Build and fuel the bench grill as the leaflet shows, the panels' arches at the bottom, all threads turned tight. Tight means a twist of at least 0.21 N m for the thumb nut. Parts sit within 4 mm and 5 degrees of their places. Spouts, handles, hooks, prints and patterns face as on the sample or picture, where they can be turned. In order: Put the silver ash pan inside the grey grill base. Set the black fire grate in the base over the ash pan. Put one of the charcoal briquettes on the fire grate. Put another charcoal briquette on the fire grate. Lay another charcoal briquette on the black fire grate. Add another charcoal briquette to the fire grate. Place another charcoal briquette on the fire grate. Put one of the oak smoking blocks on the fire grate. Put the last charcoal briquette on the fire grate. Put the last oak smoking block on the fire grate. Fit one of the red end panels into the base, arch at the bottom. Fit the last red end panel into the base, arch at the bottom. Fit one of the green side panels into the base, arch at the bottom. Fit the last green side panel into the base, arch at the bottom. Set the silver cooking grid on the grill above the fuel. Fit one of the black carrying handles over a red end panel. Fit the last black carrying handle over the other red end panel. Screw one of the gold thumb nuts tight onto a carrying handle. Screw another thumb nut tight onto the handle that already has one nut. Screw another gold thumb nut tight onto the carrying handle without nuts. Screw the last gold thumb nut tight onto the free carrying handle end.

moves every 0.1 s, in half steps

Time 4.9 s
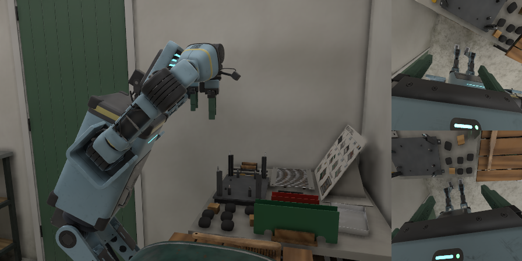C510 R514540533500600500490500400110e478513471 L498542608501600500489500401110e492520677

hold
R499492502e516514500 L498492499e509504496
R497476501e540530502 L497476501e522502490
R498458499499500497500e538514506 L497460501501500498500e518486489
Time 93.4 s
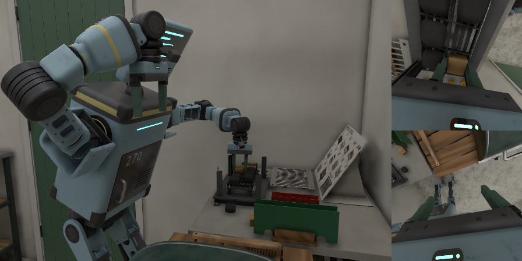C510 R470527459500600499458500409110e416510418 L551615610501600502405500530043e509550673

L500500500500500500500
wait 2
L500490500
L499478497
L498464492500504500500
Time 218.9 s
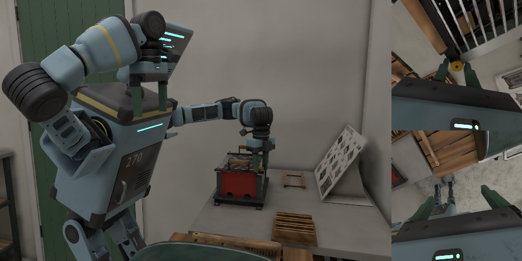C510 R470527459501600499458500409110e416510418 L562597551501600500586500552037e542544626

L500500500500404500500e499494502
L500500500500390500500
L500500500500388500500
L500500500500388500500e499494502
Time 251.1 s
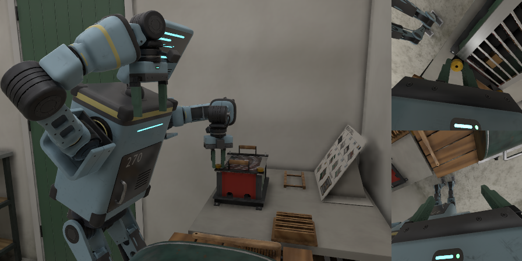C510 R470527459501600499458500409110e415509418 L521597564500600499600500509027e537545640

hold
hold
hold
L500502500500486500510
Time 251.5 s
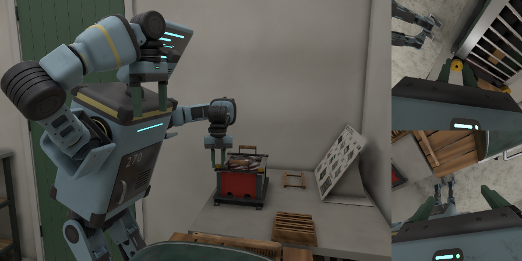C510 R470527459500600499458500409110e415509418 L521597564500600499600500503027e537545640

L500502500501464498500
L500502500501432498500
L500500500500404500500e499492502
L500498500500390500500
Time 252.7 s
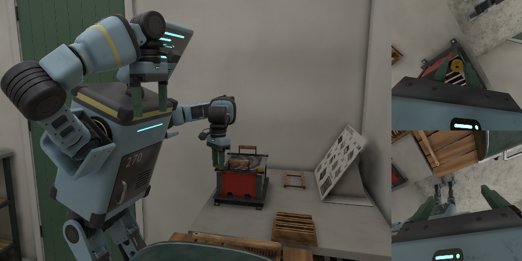C510 R470527459500600499458500409110e415509418 L522597563501600500446501584037e537542639

L500498500500386500500e499492502
L500500500500388500500
L500500500500388500500
L500502500500386500500e500496500
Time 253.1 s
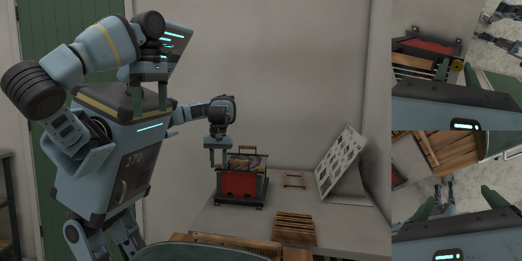C510 R470527459500600499458500409110e415509418 L522597563501600500401501517037e537541639

L502500501500388500500
L500500500498388499500
L500500500498388499500e498492503
L500500500499388502500
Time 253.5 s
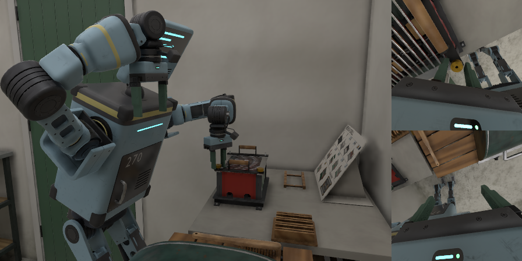C510 R470527459500600499458500409110e415509418 L522597564501600500421501439037e537540640

L500500500499388502500
L500500500500388500500e500492500
L500500500500388500500
L500500500500390500500
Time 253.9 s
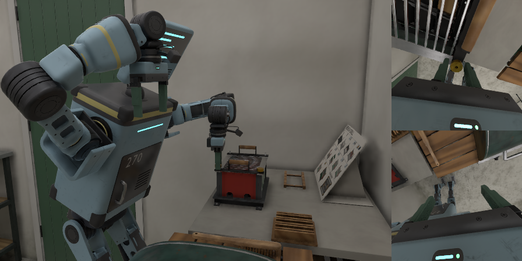C510 R470528459500600499458500409110e416510418 L522597564501600500481500402037e537539640

L500498500500388500500e499492502
L500500500500388500500
L500500500500392500500
L499502502500418500500
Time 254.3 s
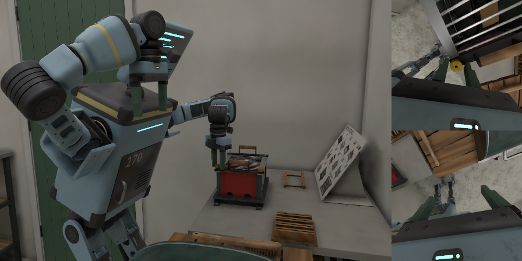C510 R470527459501600499458500409110e415509418 L522597564501600500559500419037e536538639

L500500500500448500463e499494502
L500500500498478499500
L500500500500502500500
L501500498500546500500
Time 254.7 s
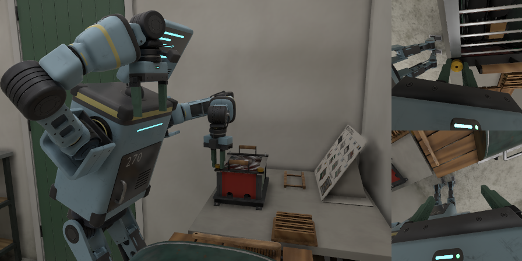C510 R470527459500600499458500409110e415509418 L522597564501600500581499441026e536537640

L501500498500584500500
L501500498500602500500e501502503
L501500498500606500500
L501500498500604500500
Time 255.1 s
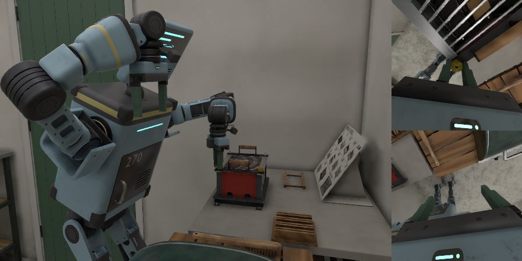C510 R470527459500600499458500409110e415509418 L522597564501600500535500406025e536538640

L500500500500604500500
L500500500500606500500e500502500
L500500500500606500500
L501500498500606500500
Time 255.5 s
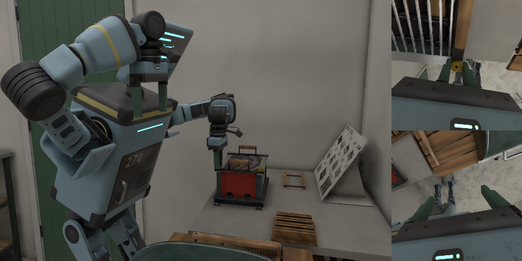C510 R470527459500600499458500409110e415510418 L522597564501600500459500409025e537539640

L500500500501606498500e501502498
L500500500501604498500
L500500500500604500500
L502500501500606500500
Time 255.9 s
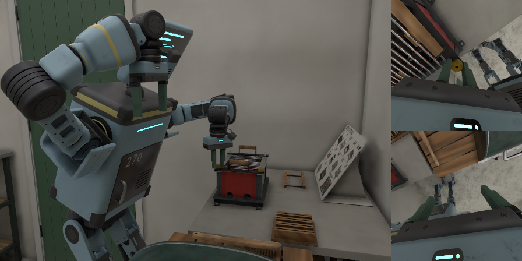C510 R470527459500600499458500409110e415509418 L522597564500600499404500472025e537541640

L502500501501606498500e500500496
L502500501501604498500
L503500499501604498500
L503500499501606498500
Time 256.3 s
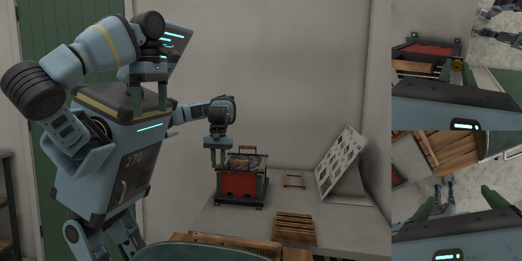C510 R470527459500600499458500409110e415509418 L521597564500600500412501548025e537542640

L503500499501604498500e502502501
L503500499501604498500
L503500499501606498500
L503500499498606499500e498498499
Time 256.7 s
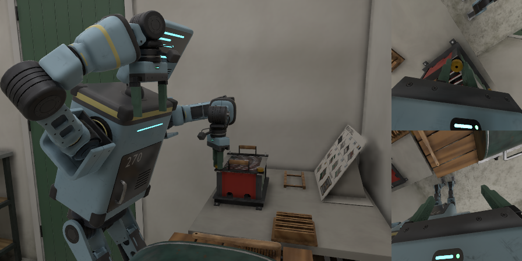C510 R470527459501600499458500409110e415509418 L521597564500600500461500592025e537543640

L503500499498606499500
L503500499499604497500
L503500499498604499500
L503500499500606500500
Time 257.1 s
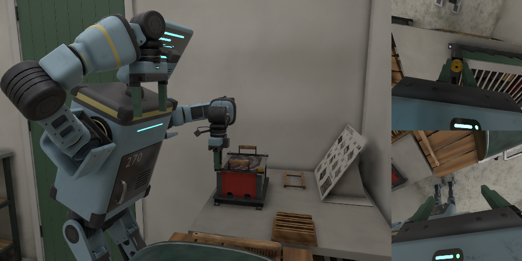C510 R470527459501600499458500409110e415509418 L521597564500600500546500589025e537544640

L501500498498604499500e499500497
L501500498498604499500
L501500498500602500500
L501500498500590500500
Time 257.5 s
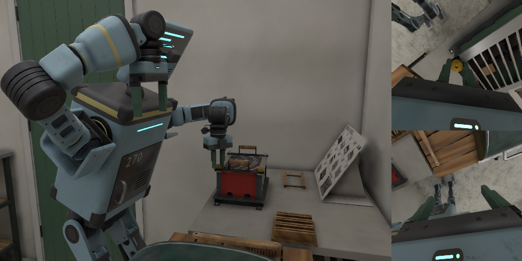C510 R470527459501600499458500409110e415509418 L521597564500600500595500532025e537545639

L501500498498570499500e499500502
L501500498498540499500
L501500498500514500500
hold
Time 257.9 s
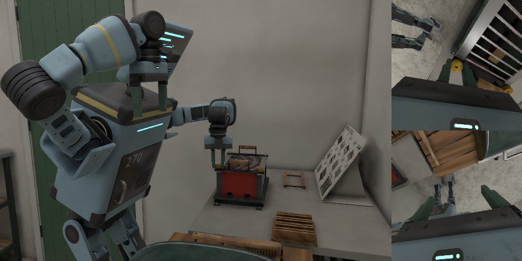C510 R470527459500600499458500409110e415509418 L521597564500600500600500499025e537545639

hold
L501500498500484500511
L501500498498464499500
L501500498498430499500
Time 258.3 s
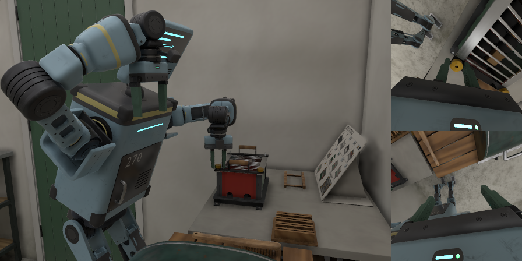C510 R470527459500600499458500409110e415509418 L522597564501600500599499511036e537545640

L500500500500402500500e500494500
L499500502500390500500
L500500500500388500500
L500500500500386500500e499490502
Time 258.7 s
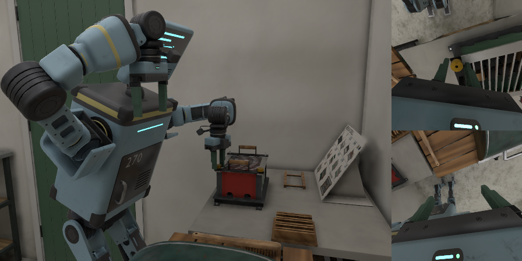C510 R470527459501600499458500409110e415510418 L522597564501600499564500577036e537544640

L500500500500388500500
L500498500500386500500
L500500500499388502500
L501500498500386500500e501494503
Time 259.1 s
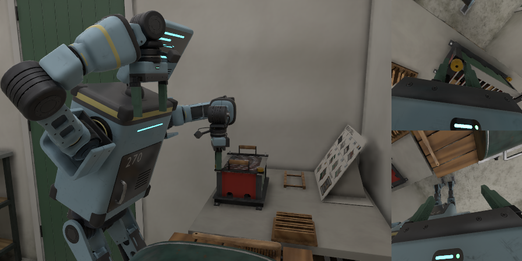C510 R470527459500600499458500409110e415509418 L522597564501600499487501599036e537543640

L500502500500386500500
L500500500500388500500
L500500500500388500500e500494500
L500500500500388500500
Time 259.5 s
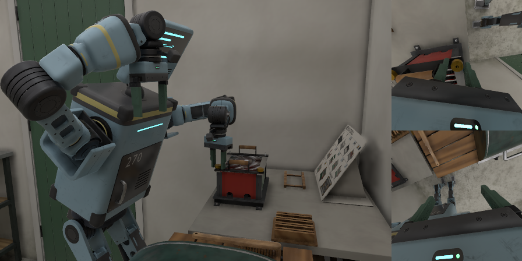C510 R470527459500600499458500409110e415509418 L522597564501600500417501556036e537542640

L500500500500388500500
L500500500500388500500e499490502
L500500500500388500500
L500498500500388500500
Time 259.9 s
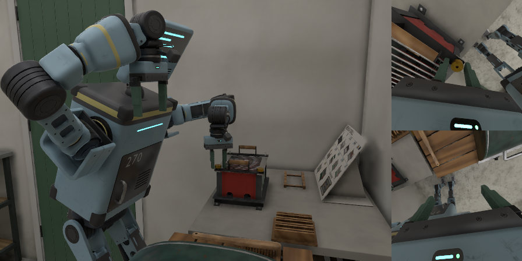C510 R470527459501600499458500409110e415509418 L522597564501600500403501477036e537540639

L500500500499388502500
L500500500497386501500e496492502
L500500500500386500500
L500500500500388500500
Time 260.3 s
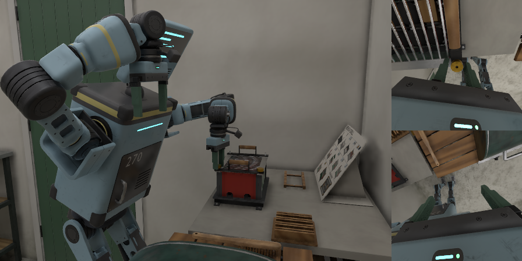C510 R470527459500600499458500409110e415509418 L522597564501600499443500418036e537539640

L500502500500388500500e500494500
L500500500500388500500
L500498500500388500500
L500498500498388499500e497492501
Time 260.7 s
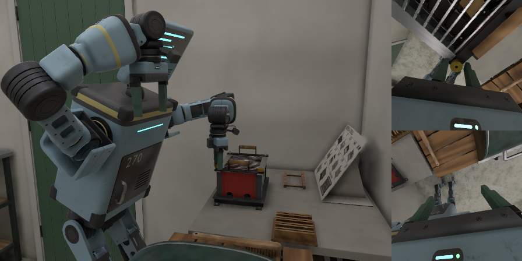C510 R470527459501600499458500409110e415510418 L522597564501600500532500405036e537538639

L500500500500392500500
L500500500500418500500
L499502502500448500464
L499500502500476500500
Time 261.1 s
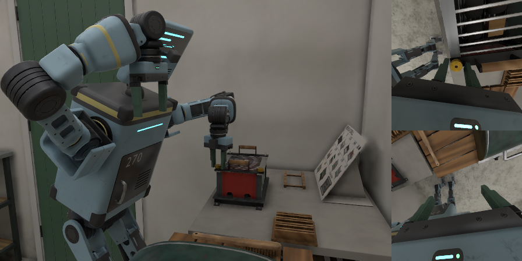C510 R470527459500600499458500409110e415509418 L522597564501600500580499440034e536537640

L500500500500502500500
L501500498500546500500
L501500498500584500500e501500503
L500500500500600500500
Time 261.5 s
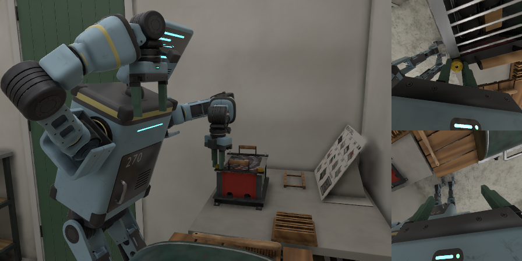C510 R470527459500600499458500409110e415509418 L522597564501600500560500420025e536538640

L500500500500604500500
L503500499500606500500e500504500
L503500499500606500500
L503500499500604500500
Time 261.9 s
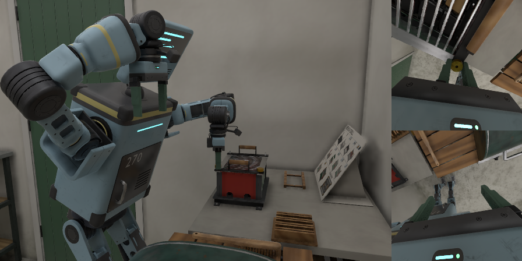C510 R470527459501600499458500409110e415509418 L522597564501600500487500401025e537539640

L503500499500604500500e500502500
L501500498500606500500
L503500499500604500500
L503500499500604500500
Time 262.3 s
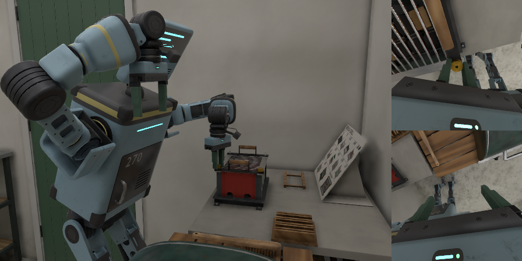C510 R470527459501600499458500409110e415509418 L522597564501600499428500431025e537540640

L503500499501604498500e501502498
L503500499501606498500
L501500498501606498500
L501500498501606498500e502502497
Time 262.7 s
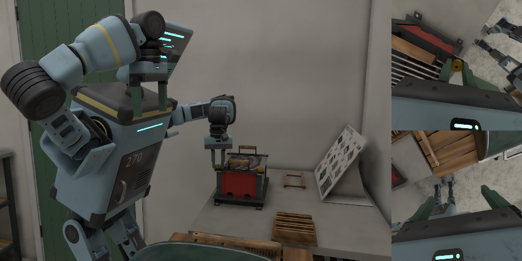C510 R470527459501600499458500409110e415509418 L521597564500600500401500511025e537541640

L501500498501606498500
L501500498501604498500
L503500499500604500500e500502500
L501500498500606500500
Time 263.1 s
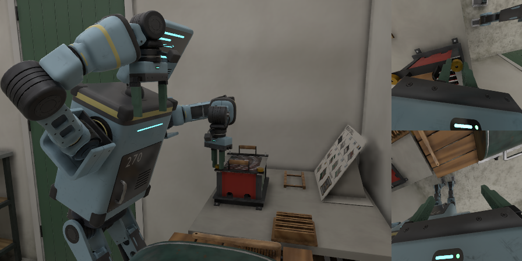C510 R470527459501600499458500409110e415509418 L521597564500600500437500577025e537542640

L501500498500604500500
L501500498500604500500
L501500498498604499500e499500502
L501500498498606499500
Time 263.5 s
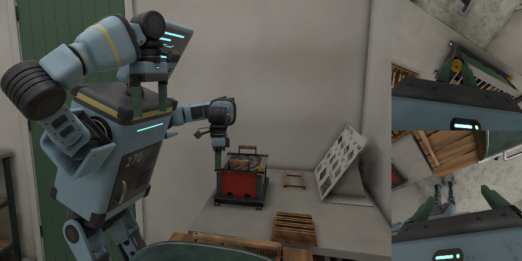C510 R470527459500600499458500409110e415509418 L521597564500600500499500600025e537543640

L501500498500606500500
L501500498500606500500
L501500498498604499500e499502502
L501500498500606500500
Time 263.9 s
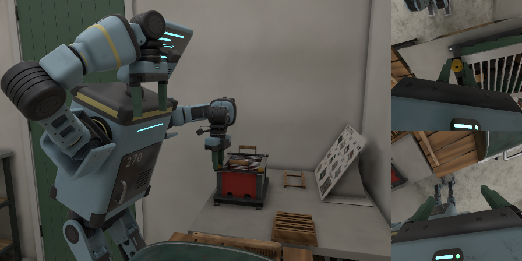C510 R470527459500600499458500409110e415509418 L521597564500600500570500572025e537544640

L500500500500602500500
L500500500500590500500
L500500500500570500500e500498504
L500500500500540500500
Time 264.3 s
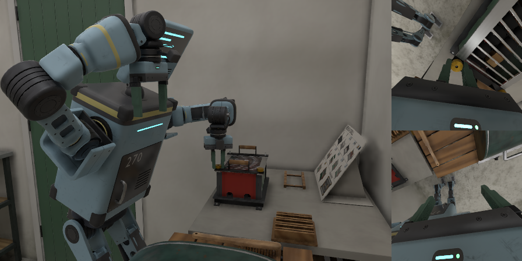C510 R470527459500600499458500409110e415509418 L521597564500600500599500511025e537545640

hold
hold
hold
L500500500500484500511
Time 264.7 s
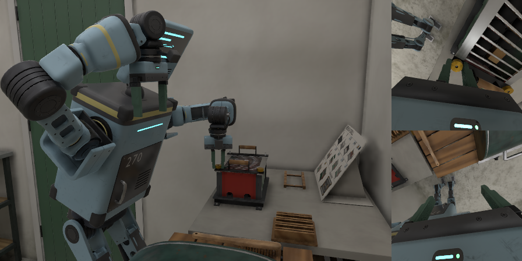C510 R470527459500600499458500409110e415509418 L521597564501600500600499499025e537545640

L500500500500464500500
L500500500500432500500
L500500500500404500500
L501500498500390500500e500492500
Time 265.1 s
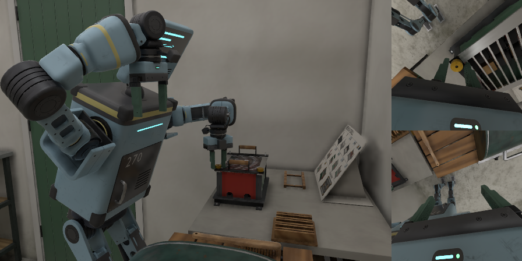C510 R470527459500600499458500409110e415509418 L521597564500600500594500535036e537545640

L501500498498388499500
L500500500498386499500
L500500500500386500500e500494500
L500500500500388500500
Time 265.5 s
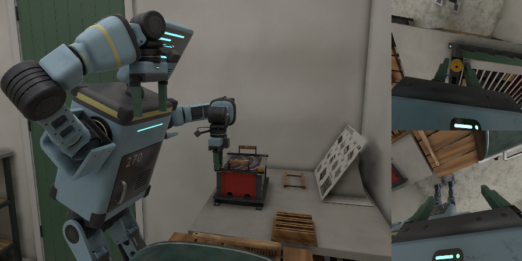C510 R470527459500600499458500409110e415509418 L522597564501600499537500593036e537544640

L501500498500388500500
L500500500500388500500e499490502
L500500500500388500500
L500498500500388500500
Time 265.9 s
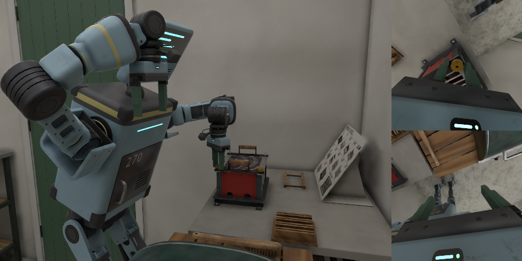C510 R470527459501600499458500409110e415509418 L522597564501600500447501585036e537542640

L500500500499388502500
L500500500500386500500e500494500
L500500500500388500500
L500500500500388500500
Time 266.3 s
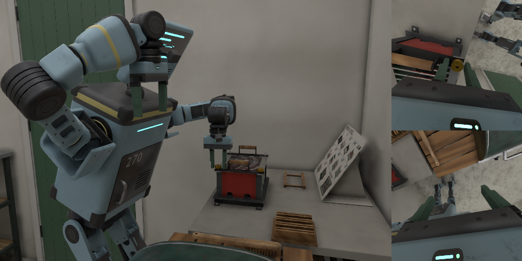C510 R470527459500600499458500409110e415509418 L522597564501600500402501518036e537541639

L500500500500388500500e500492504
L500500500500388500500
L500500500500388500500
L500500500499388502500e498494503
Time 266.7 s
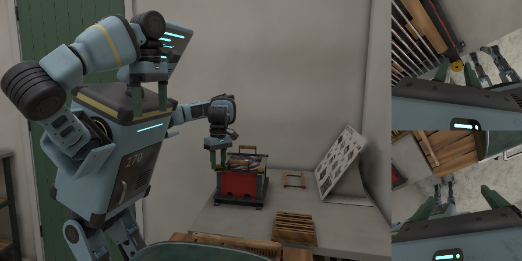C510 R470527459500600499458500409110e415509418 L522597564501600500414501448036e537540639

L500500500498388499500
L500500500500388500500
L500500500500388500500e500496500
L500500500500388500500
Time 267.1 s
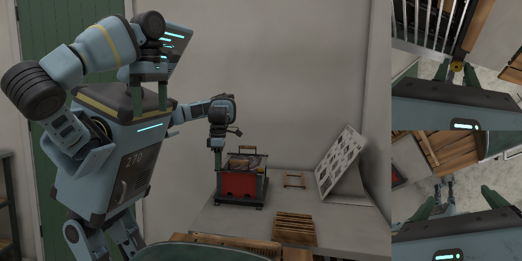C510 R470527459500600499458500409110e415509418 L522597564501600500481500402036e537539639

L500500500500388500500e499490502
L499500502499388502500
L500498500498392499500
L500500500500418500500
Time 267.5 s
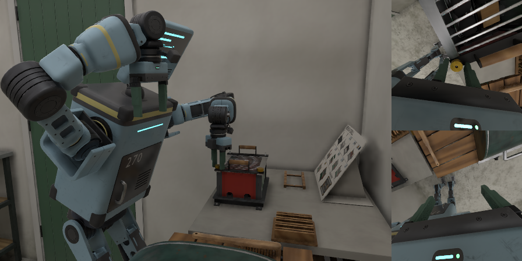C510 R470527459500600499458500409110e415509418 L522597564501600500566499425036e536538640

L500500500500448500464
L500500500500476500500
L500500500500502500500
L501500498500546500500e500496500
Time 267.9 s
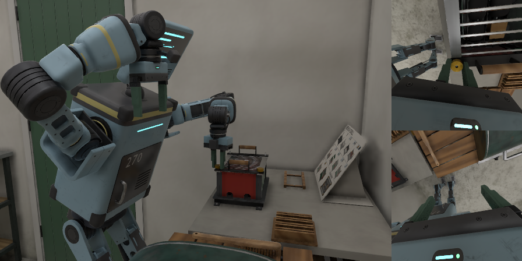C510 R470527459501600499458500409110e415509418 L522597564500600500581500441026e536538640

L501500498500584500500
L502500501500602500500
L502500501500606500500e500504500
L503500499500604500500
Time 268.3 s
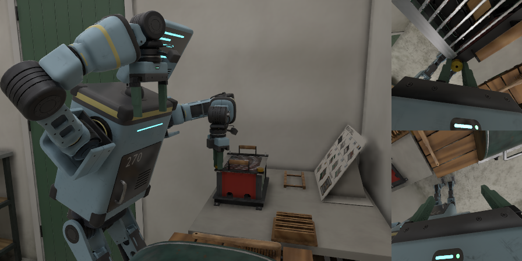C510 R470527459500600499458500409110e415509418 L522597564500600500525500403025e536539640

L503500499500604500500
L503500499500606500500e501504498
L503500499500606500500
L503500499500604500500
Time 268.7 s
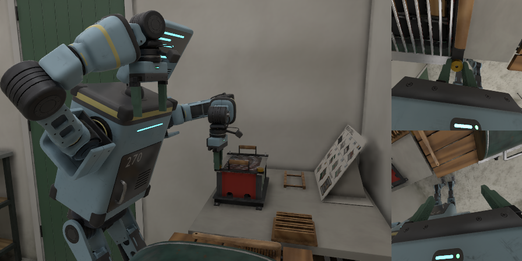C510 R470527459501600499458500409110e415509418 L522597564500600500450500413025e537540640

L503500499500604500500e501504503
L503500499500604500500
L503500499500604500500
L501500498500606500500e501502498
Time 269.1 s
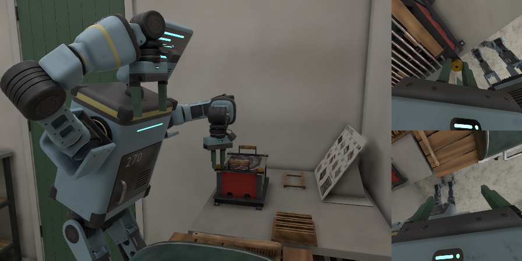C510 R470527459501600499458500409110e415509418 L521597564501600500404501472025e537541640

L501500498500606500500
L501500498500604500500
L501500498500604500500e501504503
L501500498500606500500
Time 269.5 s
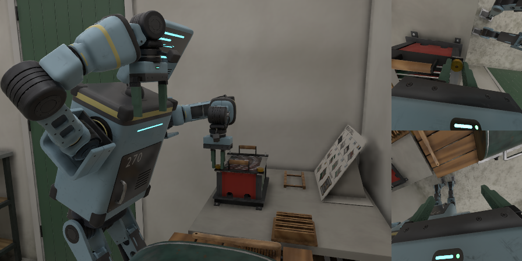C510 R470527459500600499458500409110e415509418 L521597564501600500408501538025e537542640

L501500498500606500500
L501500498500604500500e501504498
L501500498500606500500
L501500498500606500500
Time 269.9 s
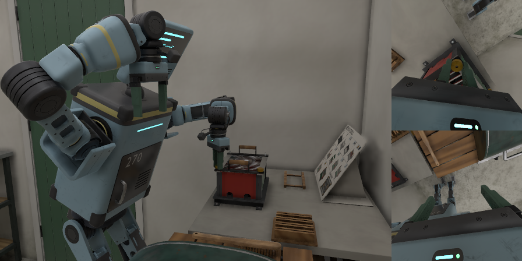C510 R470527459500600499458500409110e415509418 L521597564501600500470501595025e537543640

L501500498500606500500e500500500
L500500500500604500500
L500500500500604500500
L500500500500604500500
